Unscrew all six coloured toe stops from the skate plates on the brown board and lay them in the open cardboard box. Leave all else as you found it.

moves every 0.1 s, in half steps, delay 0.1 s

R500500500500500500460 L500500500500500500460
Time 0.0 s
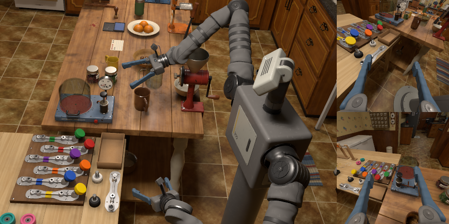C541 R479771621411535472466487593124e599695659 L513814499462547580590497544124e600794391

R494492495500500500460 L507490511504500496460
R485480489500500502460e500502502 L516472527509502491460
R477460484502500504500 L530450551516504483500
R472442481501498510500 L540430570524506476460
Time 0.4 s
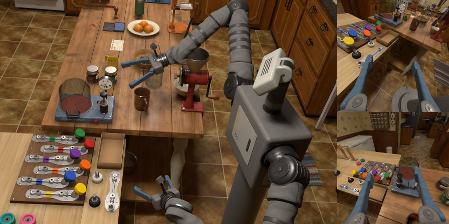C541 R477769620410535472466487593122e598695658 L514812501464546581590493544108e599794391

R470426481503496514460 L551414585531510467467
R471412483502496520476 L554404591538512457500
R475400486504496526500 L558400595540516451500
R481392490503496530500 L560400598541518445500
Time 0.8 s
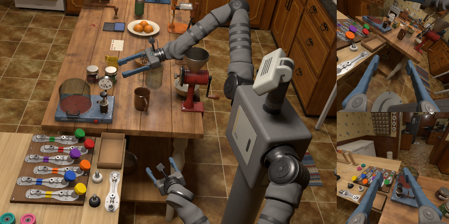C541 R472756617408527471466483592062e599694658 L523798515477536590588468535079e593796396

R484386497503496532500 L562398598539520441500
R488384499503496534500 L562398598538524439500
R490384501505496535500 L562398596536528437500
R490384501505498537500 L560398596534530437500
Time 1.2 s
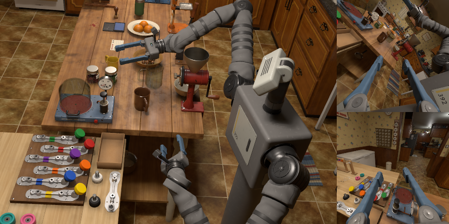C541 R470737616405511469468474591062e603695659 L533781532497519598574434515062e583801405

R492382501505498537500 L560396596530532436500
R492384501505498535500 L560396596526534438500
R494386501505500533500e503510506 L560398594521536442500
R492392503503500530500e500504502 L560400594519536445500
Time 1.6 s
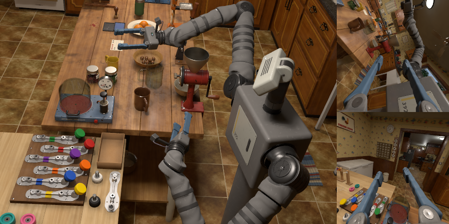C541 R468717616405492468473465590062e606698661 L543763548520499598545411490062e571806421

R494402501504500526500e498500502 L557404587516534453500
R494412501502500522500 L551412581511528461500
R496424502502500518500 L542426568509522469500
R496436502501500514500 L535442553506518476500
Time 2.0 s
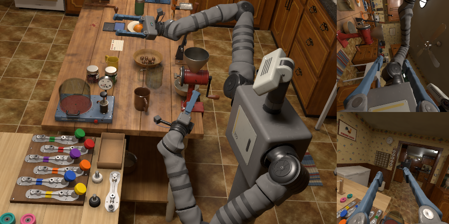C541 R467701616407480468478460589062e606698661 L552747563536484592516404477062e561807440

R498456500 L525460536503512486500
R498476500499500506500
hold
R500498500 L500498502
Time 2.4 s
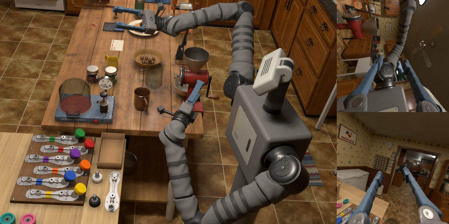C541 R466694617409475468480458589062e605698661 L556741569540479589506404474062e557805450

hold
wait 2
R502498498502500500500
R508494497508500503500
R517486493517500508500e515492493
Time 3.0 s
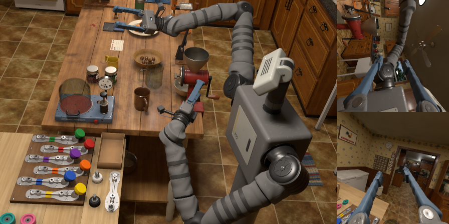C541 R466694617409474468481458589062e605699661 L556741569540479589507404474062e557805450

R525480490527500512500e523490492
R533476487537498515500e531490491
R541476486545498518500e537494491
R549476486554500521500e545494490
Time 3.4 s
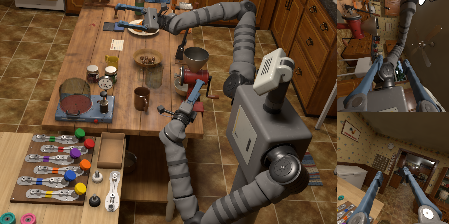C541 R470691615410474464483446582062e609697660 L556741569540479589507404474062e557805450

R555480487560500523500e553496489
R559484491566502524500
R560490497570504524500
R562498503574506525500e566504484
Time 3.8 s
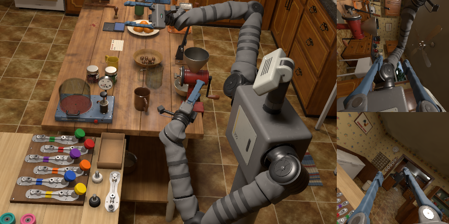C541 R479687613414476456492420559062e617696658 L556741569540479589507404474062e557805450

R559506511574508523500e566506484
R557512519574510521500e566510484
R554518529573514518500e566510480
R549518532569514518500e564510480
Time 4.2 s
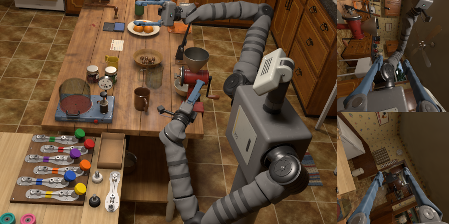C541 R489687615414484451507402520062e628697655 L556741569540479589507404474062e557805450

R545520540565516516500e558510479
R538520542559514513500e552510480
R535518541551514511500e546510482
R529516537541512508500e540510483
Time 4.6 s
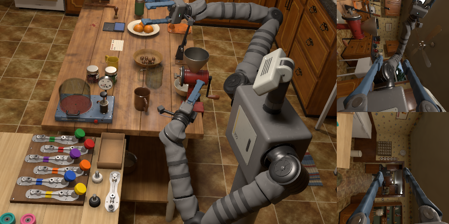C541 R497690621411493455517403481062e639700652 L556741569540479589507404474062e557805450

R521512532532510505500e531508487
R516508523524508504500e521506490
R509504515e513502493
Re506500497
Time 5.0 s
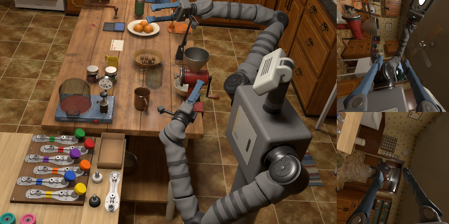C541 R501693626409499459519411460062e644702650 L556741569540479589507404474062e557805450

hold
hold
R497496512504506502500
R494492524507512507500
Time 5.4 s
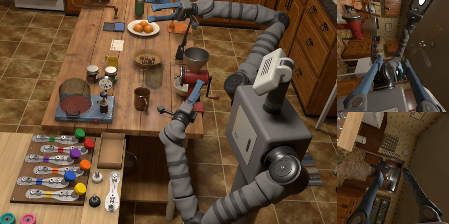C541 R502693627408499460519412457062e645702650 L556741569540479589507404474062e557805450

R491486537513518511500
R490480547515522513500
R491472557517528516500
R492464564518530520500
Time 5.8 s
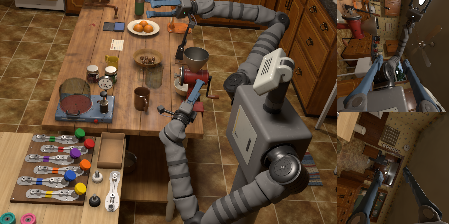C541 R500690634405496470520416449062e645703651 L556741569540479589507404474062e557805450

R498456566518532522500
R506448567518534526500
R514440566518534528500
R523432562515534529500
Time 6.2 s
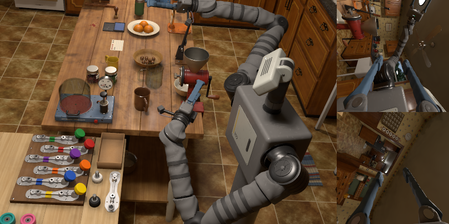C541 R500683645402486487519425437062e646708653 L556741569540479589507404474062e557805450

R531426561513532529500
R541420556509532531500e495566532
R552414553507530533500e491572535
R562412550505530537500e487576535
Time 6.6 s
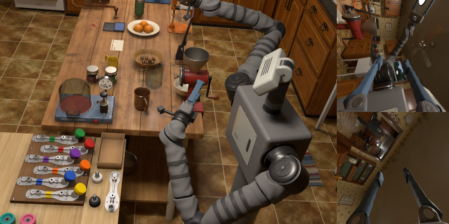C541 R506670655405469503519434427062e646717658 L556741569540479589507404474062e557805450

R572410547503528538500e485574531
R583408539498524540500e475580534
R591408536496522540500e471578532
R598412531494518540500
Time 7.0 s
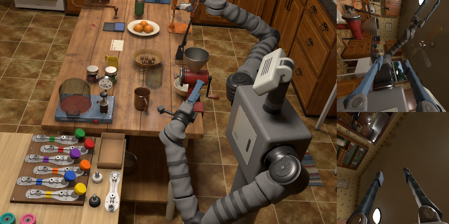C541 R518655662415449517521439424062e644729663 L556741569540479589507404474062e557805450

R602418525495516538500
R603426521493512538500
R595438516493510534500
R587446512493506530500
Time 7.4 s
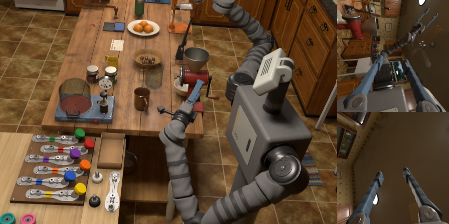C541 R535641667430433526528442424062e641740667 L556741569540479589507404474062e557805450

R576458509494504526500e492526505
R564466508496504522500e494520503
R542480504e496514504
R520490502
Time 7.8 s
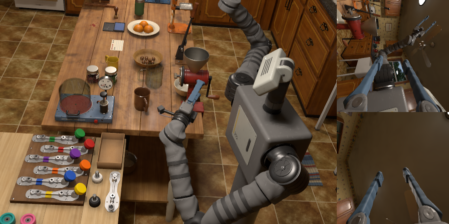C541 R547634668441425530534443425062e639745668 L556741569540479589507404474062e557805450

hold
hold
hold
Re487508507
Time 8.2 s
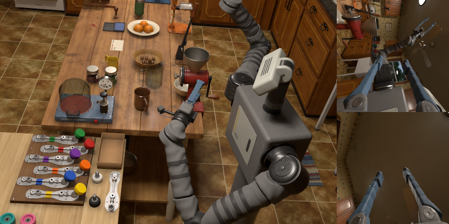C541 R549633668442424530534444425062e638746668 L556741569540479589507404474062e557805450

Re465522515
Re442534523
Re427540526
Re422540523
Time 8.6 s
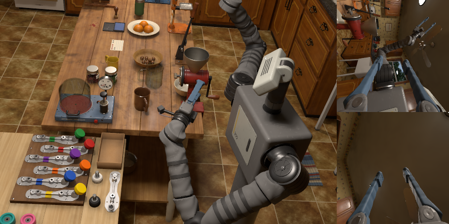C541 R549633668442424530534444425062e634749670 L556741569540479589507404474062e557805450

Re420538521
R500500500e418534517
Re416530515
Re433522510
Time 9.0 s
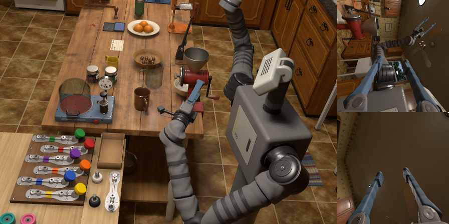C541 R549634668442424530534444425062e621755674 L556741569540479589507404474062e557805450

hold
hold
hold
hold
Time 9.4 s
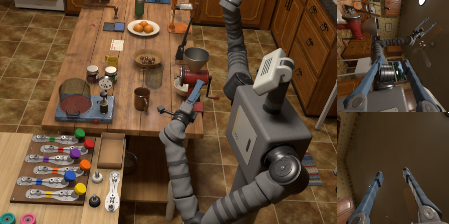C541 R549633668442424530534444425062e612758675 L556741569540479589507404474062e557805450

R525484490499492510500 L480516498497496510500
R554466481496486522500 L460534496496490520500
R587448470495476534500 L436556492493486532500
R608442461494470540500 L425570487491484539500
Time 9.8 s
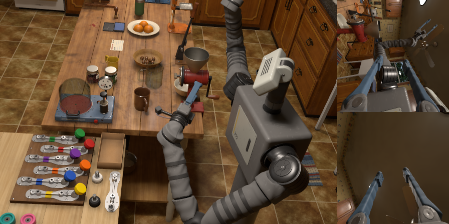C541 R554630666446421528542446427062e611758675 L552744569539482591514404476062e556804449

R630440457496466546500 L409584480486484547500
R645442453498462550500 L402592471483486553500
R655450451500460550500 L397598463481488555500
R661460454500458550500 L397598457479490556500
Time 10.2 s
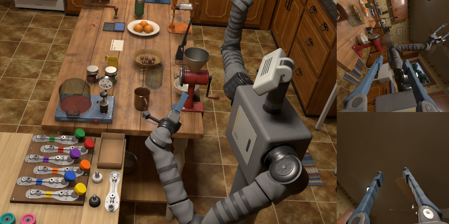C541 R576620659463409521568458440062e604757675 L537758565533499594541410485062e555800443

R666472456502456550500 L398598449477494556500
R668482457504456549500 L401598441475498556500
R666492456506456547500 L403596433475504554500
R664502456508454543500 L408594426473510554500
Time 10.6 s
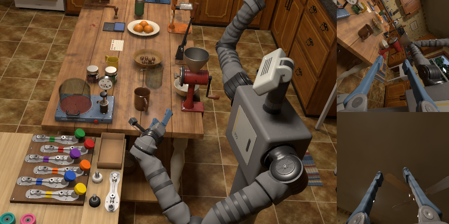C541 R604615652485402514590481460062e598755676 L520775556527521594568427497062e553792436

R653512455511456539500 L413590418471516556500
R637520454513458533500 L415588412469522557500
R611524450514462523500 L422580411469532559500
R581522443517466512500 L427570413467540557500
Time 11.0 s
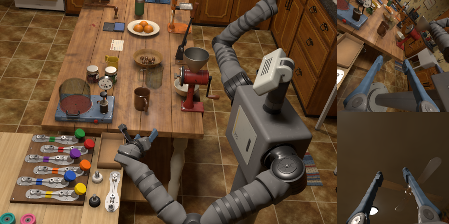C541 R629617644504400507599503484062e592750675 L505790543525544586588453499062e549782431

R532516431520474496500 L441554422467548555500
R485510414526484480500 L451540437467552553500
R432506402531496465500e467452491 L460528454467556551500
R395504394536508455500e471456489 L465520469468558549500
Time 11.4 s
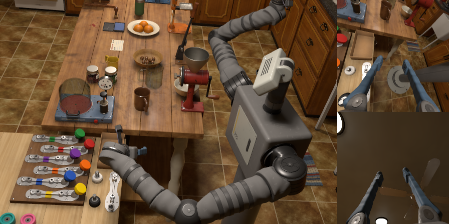C541 R633620632500400495600500499062e586742674 L495799530529567569596481479062e544767434

R371508396538516451500e479464492 L466516481466558547500
R356512401540520451500e477466490 L467516489466558547500
R350520404540520451500e479472490 L463520491466556549500
R349528410542520454500e479474490 L459524490466556549500
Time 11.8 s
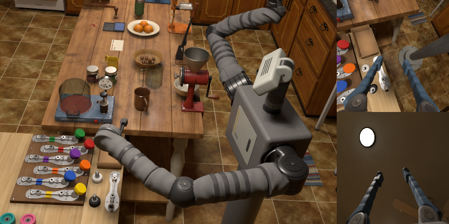C541 R612621615472407475596474488062e581735673 L490803527527585545586500449062e538753445

R349538414544520454500 L453526488466556549500
R349548418546520456500 L447528483466556549500
R350556421548518456500 L442530479468556549500
R352564423548516456500 L436532474468556549500
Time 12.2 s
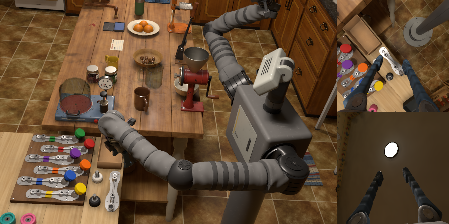C541 R587628600447426459585456469062e578732671 L482807524511597520563509423062e537744454

R356574425548514456500 L432534470470558550500
R358582429550510458500 L429534468470558548500
R363590432550508458500 L427534463472560546500
R367596434550504458500 L427532463472562544500
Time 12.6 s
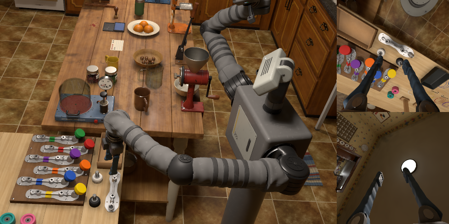C541 R563640587429455446570449450062e574729669 L470813519487599503531507405062e536741457

R373602437548502458500 L429532462472564542500e502514476
R379608441548500458500 L433532462472562540500e503518470
R382614445546498456500 L441532465473560538500e503520464
R386618446544494456500 L448528469475556534500
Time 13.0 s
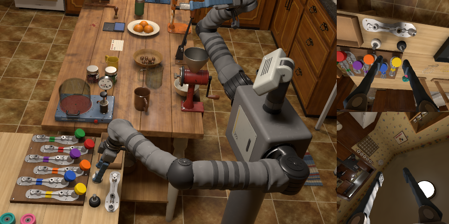C541 R542657577421489439557451435062e568727667 L458819513463593496495494400062e537742454

R390622448540494455500 L458526474477550528500
R392626452536492455500 L466522477482542524500
R396628455532494453500 L476518482486534519500
R399632459528494452500e458496476 L483514484489526515500
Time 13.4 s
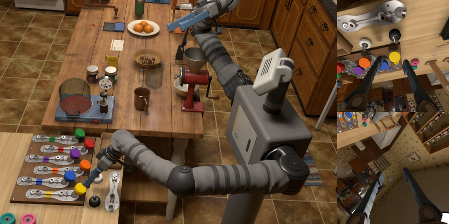C541 R523678568426524437548453426062e561725663 L451823508447585498469478408062e537745449

R401632461526498452500 L491508491493518509500
R403634465522500454500 L496504496
R404636467518504455500
R406638472516506455500
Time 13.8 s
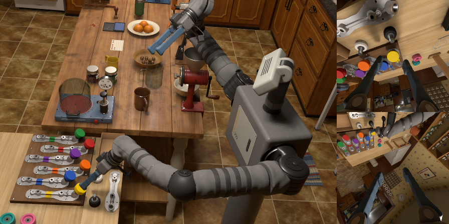C541 R506700561438552442536453420062e554725659 L450824507443582500461473412062e538746446

R408640476514510457500
R410640478512514459500
R411642482511520463500
R413642486511522467500
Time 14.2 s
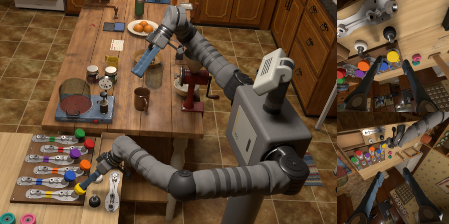C541 R490724557451571450519452414062e545728654 L450824507443582500461473412062e538746446

R415644490511526469500
R416646493510530473500
R418646497510532477500
R420646499510534481500
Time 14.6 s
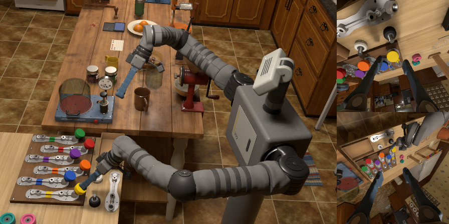C541 R476749555458582462497456410062e537732648 L450824507443582500461473412062e538746446

R419648505509536485500
R421648507509538487500
R423648509511538493500
R423648511510538497500
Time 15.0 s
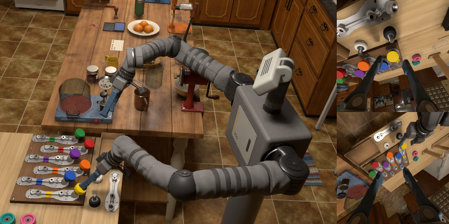C541 R462774556461588475474463411062e530739642 L450824507443582500461473412062e538746446

R421646511510538503500
R421644511509538509500
R423638507507536513500
R429628504505532516500
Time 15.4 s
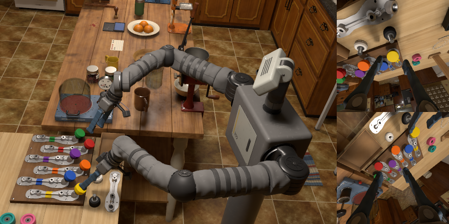C541 R449799558456589490455468416062e524747634 L450824507443582500461473412062e538746446

R436612498502526518500
R447596491500520520500
R457576488498514518500
R467558487499510516500
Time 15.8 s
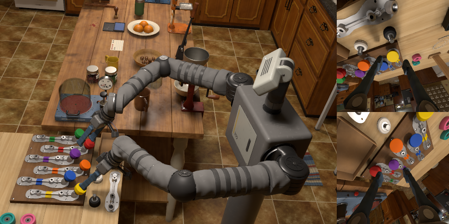C541 R439818557448585498446466423062e521757627 L450824507443582500461473412062e538746446

R477534490
R488516495497502508500
hold
hold
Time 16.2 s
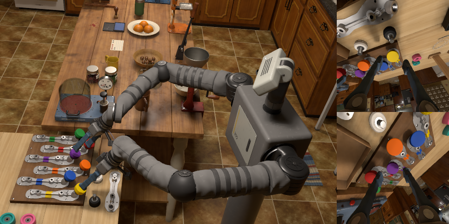C541 R435824556443582499446462425062e520762624 L450824507443582500461473412062e538746446

hold
hold
hold
R494506499480530500496e497500494 L494508499494506499496
R488516501460560498500 L488518501490514501500
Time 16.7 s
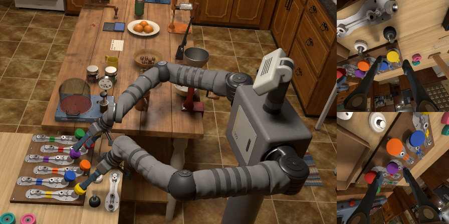C541 R435824556443582499445461426062e520763625 L450824507443582500461473412062e538746446

R478528500444582499500 L480530502486518501500e494510526
R472538500442582499500 L474538502486518501500e493510532
R470544501458560500500 L470542501490514499500e493516536
R470542501 L470544499
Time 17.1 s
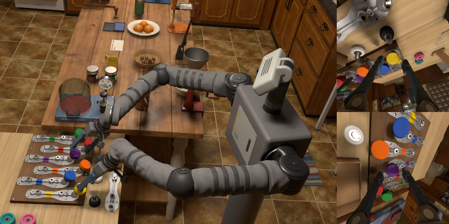C541 R432829556443582499422445470058e520766622 L446829507443582499453466419058e537748449

R476538500492512501500 L474538500
R480530500 L480530498
R486522501 L484520501
R490514499 L490514499
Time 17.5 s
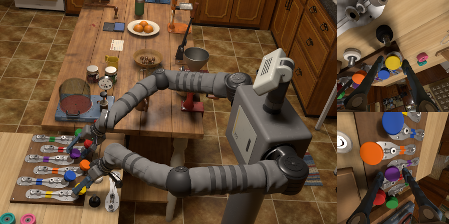C541 R428835556443582500420444481058e519770619 L442835507443582499451465420058e537752454

hold
hold
hold
R500500500500498500478 L500500500502498502479
R500500500504494500500 L500500500504494500500
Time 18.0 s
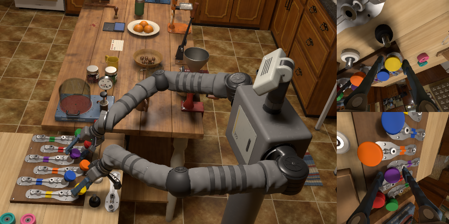C541 R427837556443582500420444481058e519771618 L441837507443582499451465420058e536754455

R500500500510486499500 L500500500510486501500
R500500500520472500500 L498500500520472500500
R500500500540442500500 L500500500542442502500
R498498500562410501500e494478499 L500502500562410501500
